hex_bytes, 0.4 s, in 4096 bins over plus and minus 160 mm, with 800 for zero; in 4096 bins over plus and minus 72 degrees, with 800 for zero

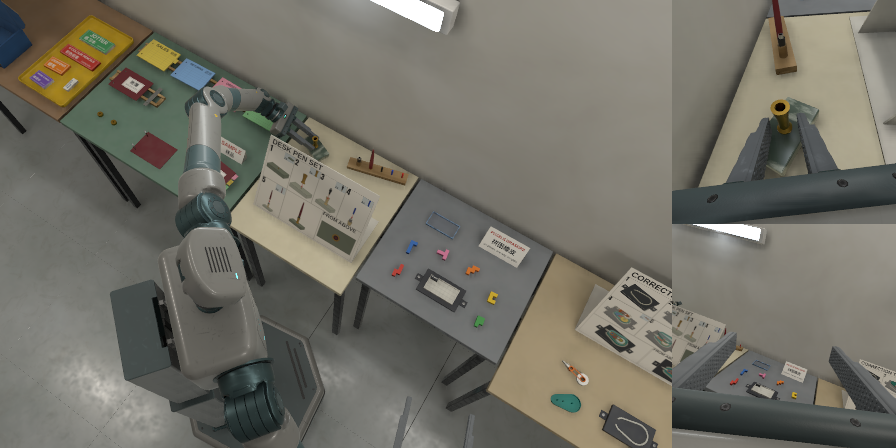R 258 1242 115, 29 7 95, 95 -12 -28, 128. L -50 1694 1121, 74 61 -27, -35 0 -94, 36. Base. Camera 1738, 2 91 42, 100 -2 0

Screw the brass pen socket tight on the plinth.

80080080080080080000086080A7DB7FE67B7FEB7E800800800
